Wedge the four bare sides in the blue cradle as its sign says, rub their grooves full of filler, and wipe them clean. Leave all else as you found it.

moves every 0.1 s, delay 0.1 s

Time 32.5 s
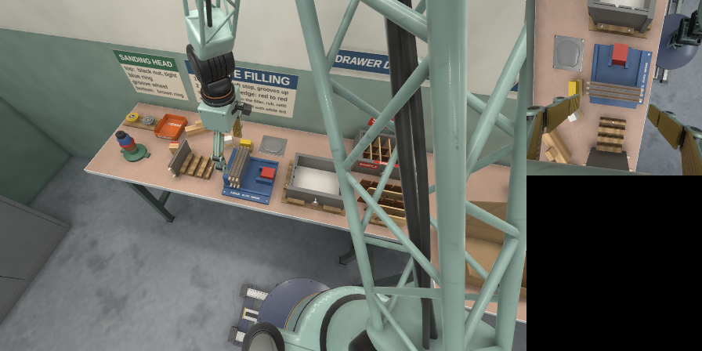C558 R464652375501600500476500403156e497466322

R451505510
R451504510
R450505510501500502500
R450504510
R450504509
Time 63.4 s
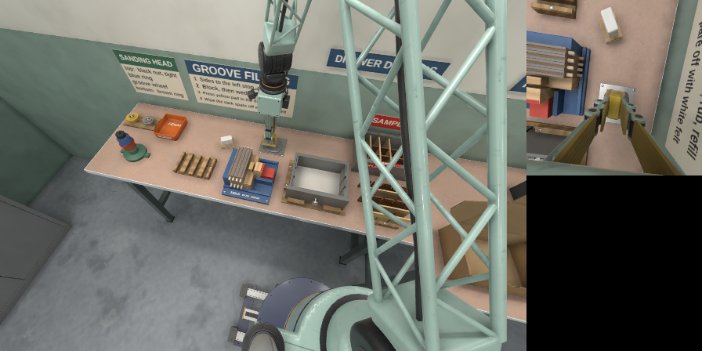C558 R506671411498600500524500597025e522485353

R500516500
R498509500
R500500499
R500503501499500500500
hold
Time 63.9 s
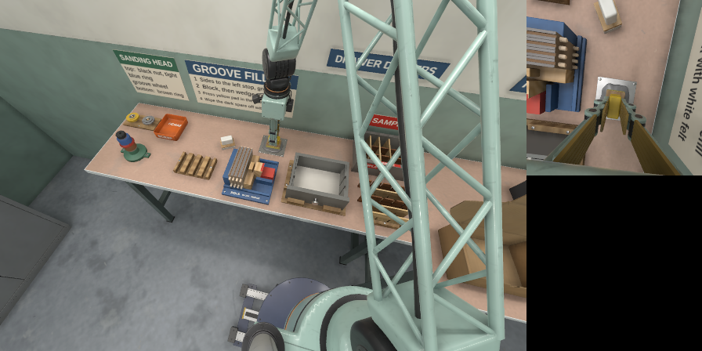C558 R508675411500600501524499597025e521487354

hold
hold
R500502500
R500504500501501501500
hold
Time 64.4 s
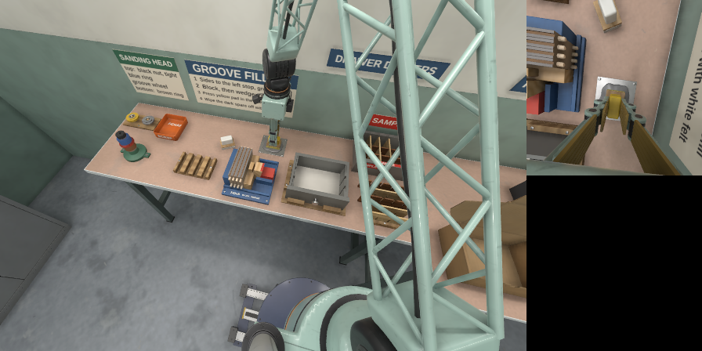C558 R508675411500600500524500597025e521488355

R500503500500500500500
hold
hold
hold
hold
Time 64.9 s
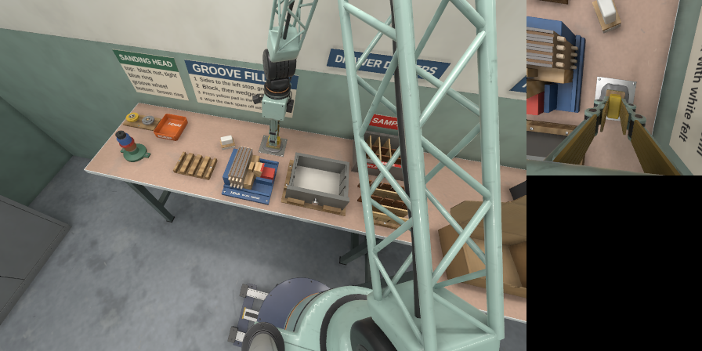C558 R508675411500600500525500597025e521488355

hold
hold
hold
R500492500
R500479500
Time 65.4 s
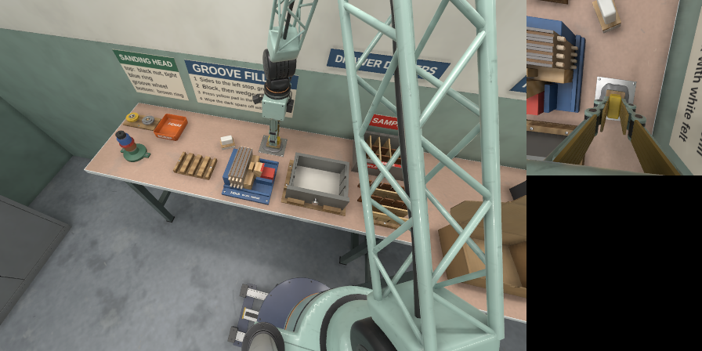C558 R508675411500600500525500597025e521487354

R498463498
R494457495
R482461486
R471470477
R464479472
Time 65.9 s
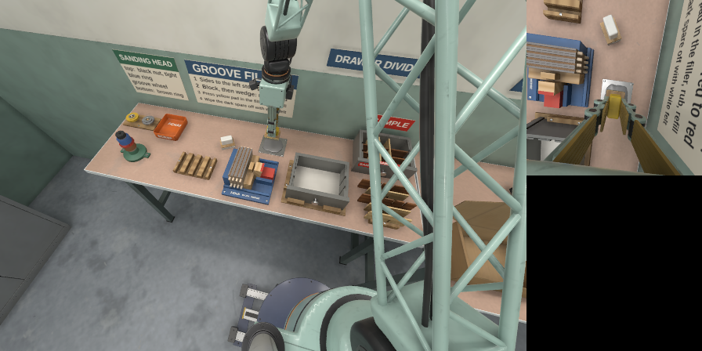C558 R502656407500600501525499597025e519473340

R462483470
R461486469
R462489471
R470499476
R479511484
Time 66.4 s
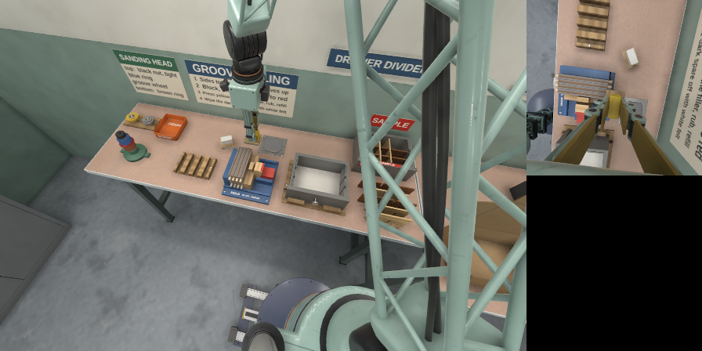C558 R484648392501600502524498597025e509467329

R489515493
R497513498
R500511500
R499508497
R496505480499500501500
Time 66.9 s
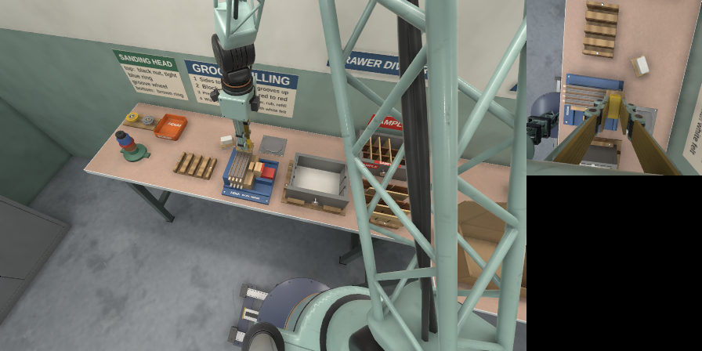C558 R478654388500600500524500597025e504470330

R493505468498500501500
R497504487500500500500
R504503517502500499500
R507503524500500500500
R504504513499500501500
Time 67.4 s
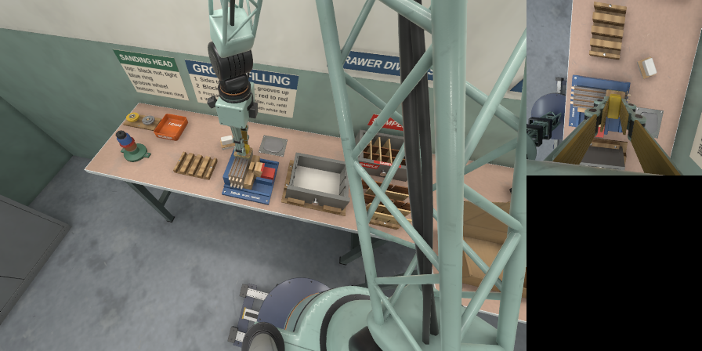C558 R477654385500600500524500597025e504469329

R499504496499500500500
R495505480498500500500
R492506463
R489505454
R488504451
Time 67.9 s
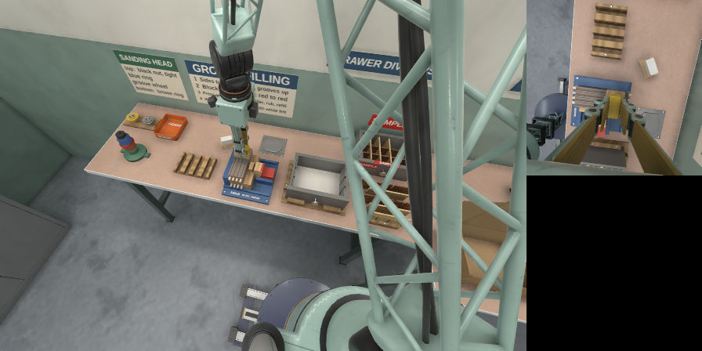C558 R475654379500600499525501597025e502468327

R489503454
R493503465499500500500
R496503480500500500500
R503504509501500500500
R507505528501500500500
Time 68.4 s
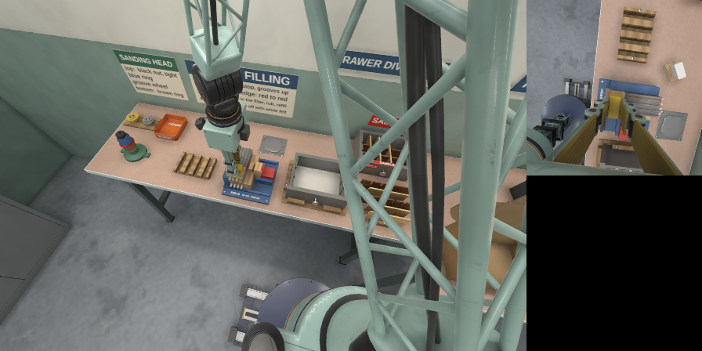C558 R471654360500600501525499597025e498463317

R503505512499500500500
R496503483498500500500
R495503474
R497504486501500500500
R501504505501500500500
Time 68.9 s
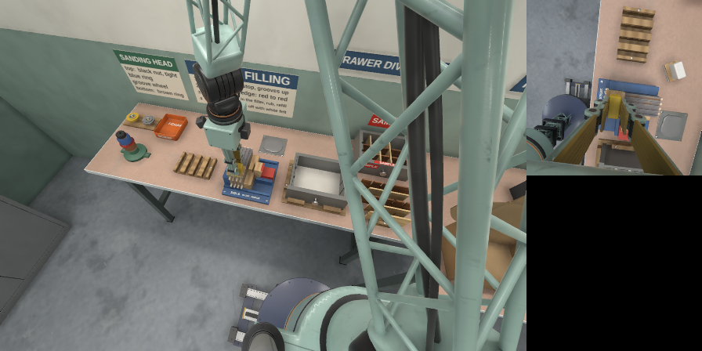C558 R470654359500600501525499597025e497463316

R505505520502500500500
R509506536
R512505545
R513504548
R512503546502500499500
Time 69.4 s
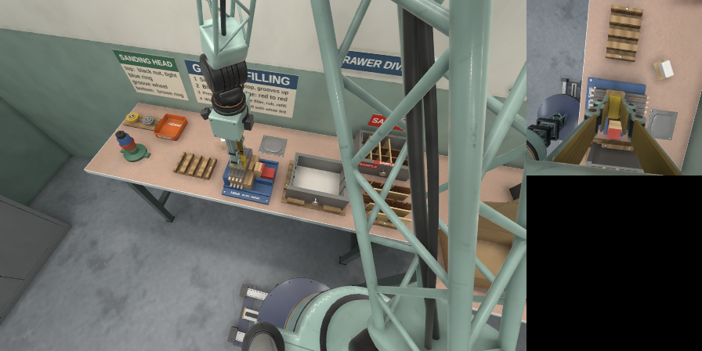C558 R474654374500600500525500597025e502467325

R509503536501500500500
R506503522500500500500
R503503510
hold
hold
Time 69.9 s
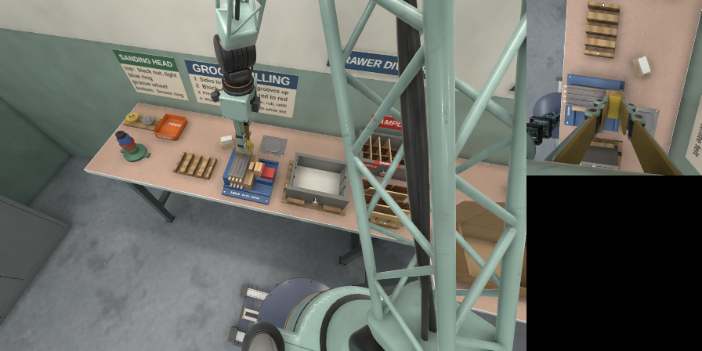C558 R478654388500600499525501597025e504470331

R500492501
R503483503
R517485513
R531497525
R539507532
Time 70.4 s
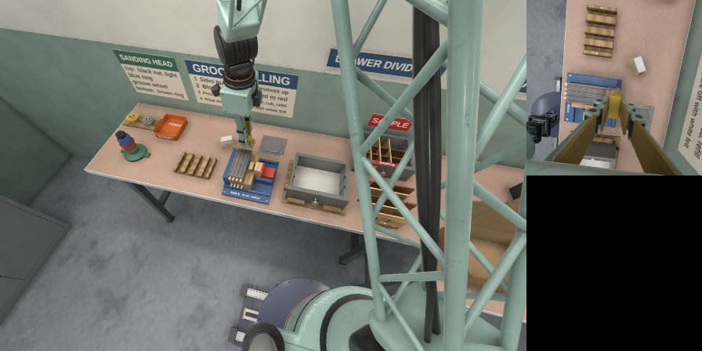C558 R483649392500600501524499597025e510468331

R541509532
R541511532
R539515529
R529528523
R518541514
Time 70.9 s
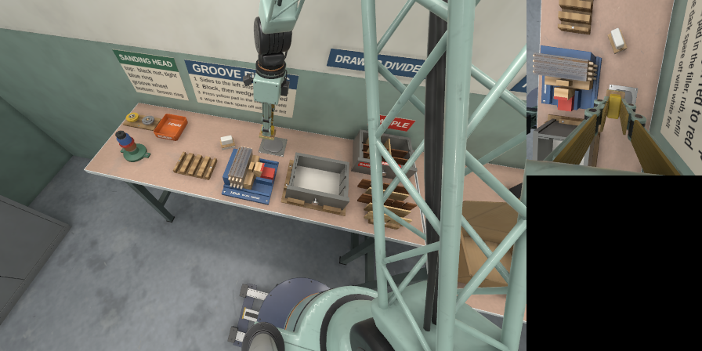C558 R504656408498600498525502597025e522477345

R507544507
R501537502
R499524499
R499513499
R500506500
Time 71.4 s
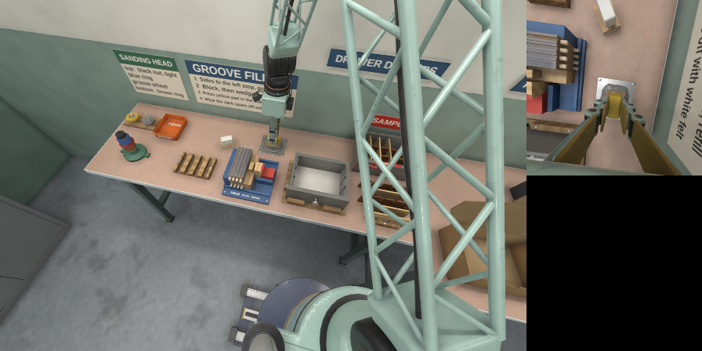C558 R507674411500600499525501597025e521487354

R500505500
hold
hold
hold
hold
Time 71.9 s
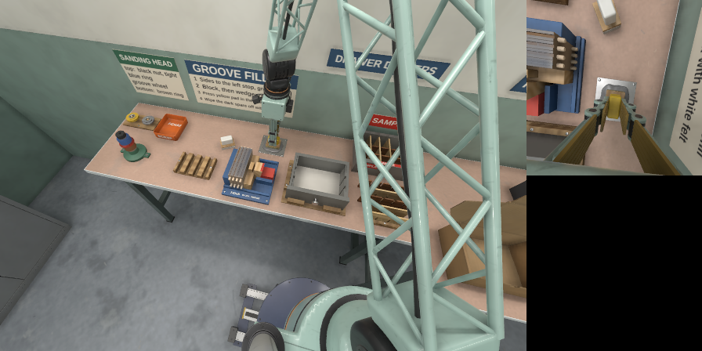C558 R507675411500600500525500597025e520488355

hold
R500504500
hold
hold
hold
R500493500
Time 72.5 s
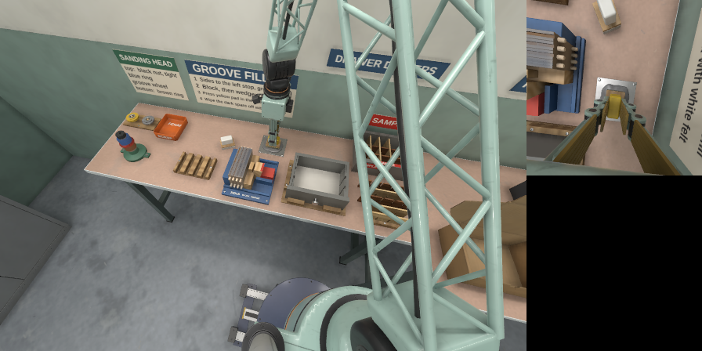C558 R507675411500600500525500597025e520488355

R499480500
R498463498
R494456495
R483460486
R472470477
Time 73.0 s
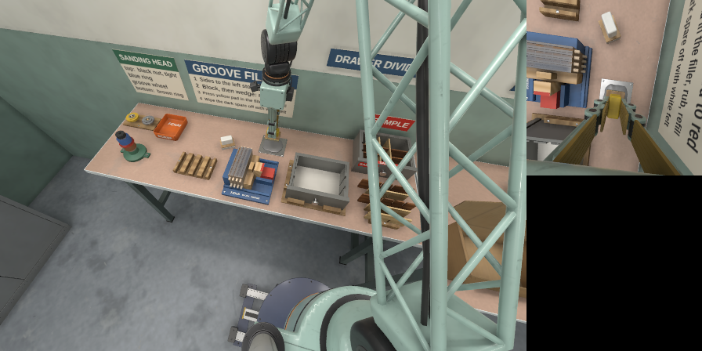C558 R503657408499600501525499597025e521475343

R465480472
R462483470
R461485469
R463488471
R470500477
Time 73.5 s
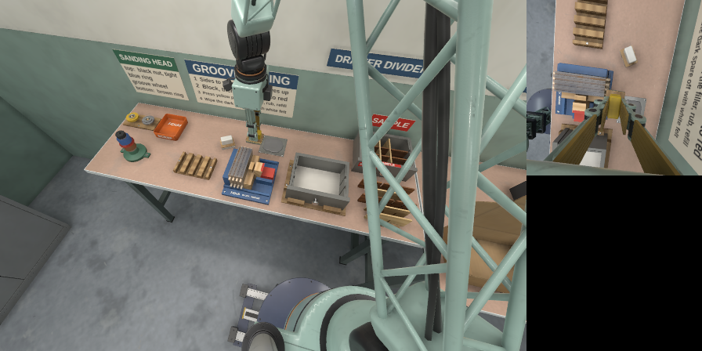C558 R484648392501600502525498597025e509467328

R479511484
R490515492
R497513497
R500511501
R499508497
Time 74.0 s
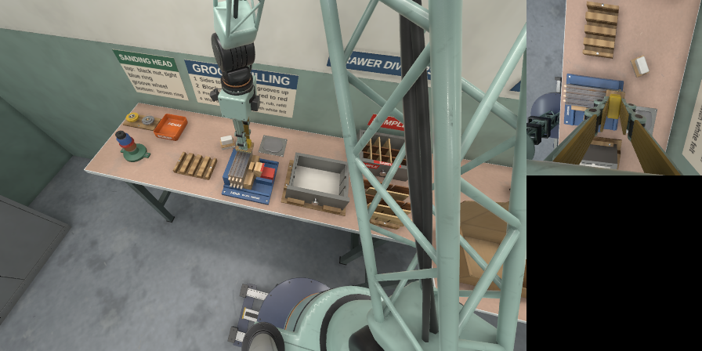C558 R478654388500600500524500597025e504470330

R495505480499500500500
R492505468498500499500
R497504488500500499500
R505503517501500499500
R507503524
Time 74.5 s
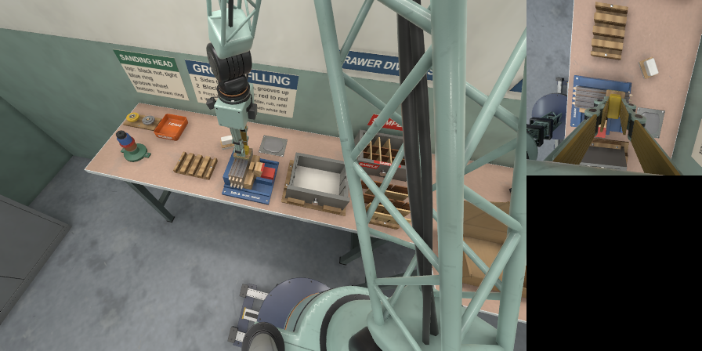C558 R476654382500600501524499597025e502468327

R504504513499500500500
R499504495499500499500
R495505480498500499500
R491505463
R489505454
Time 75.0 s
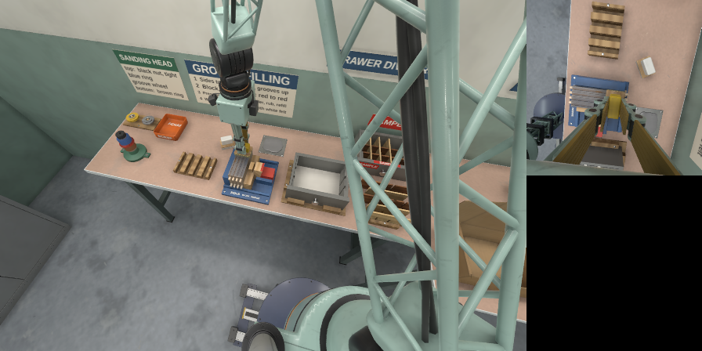C558 R475654379500600500525500597025e502468326

R489504451498500500500
R490503453
R492503464499500500500
R495503479500500500500
R501504501501500499500
